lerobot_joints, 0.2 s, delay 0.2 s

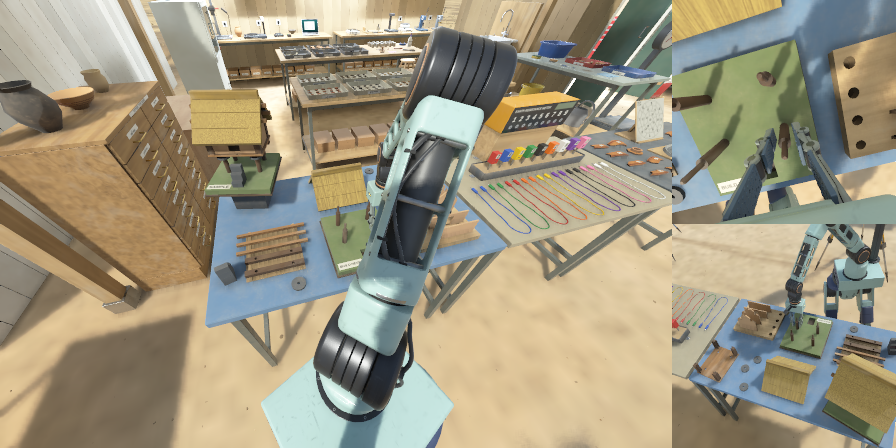R joints 67 33 19 106 -15 42 -17, 323 -382 58, 1 -1 -100, -39 -92 0, 30. Torso joints 340. Base. Head -39 47. Camera -18 85 652, 53 -43 -73, -63 -78 0
{"j1.pos": 67.1, "j2.pos": 33.5, "j3.pos": 18.5, "j4.pos": 106.3, "j5.pos": -15.2, "j6.pos": 42.0, "j7.pos": -17.2, "grip.pos": 21, "t1.pos": 339.8, "forward.pos": 0.0, "left.pos": 0.0, "turn_left.pos": 0.0, "pan.pos": -38.7, "tilt.pos": 46.7}

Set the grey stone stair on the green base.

{"j1.pos": 67.6, "j2.pos": 31.4, "j3.pos": 19.2, "j4.pos": 105.9, "j5.pos": -14.2, "j6.pos": 44.4, "j7.pos": -18.0, "grip.pos": 21, "t1.pos": 340.0, "forward.pos": 0.0, "left.pos": 0.0, "turn_left.pos": 0.0, "pan.pos": -38.7, "tilt.pos": 46.7}
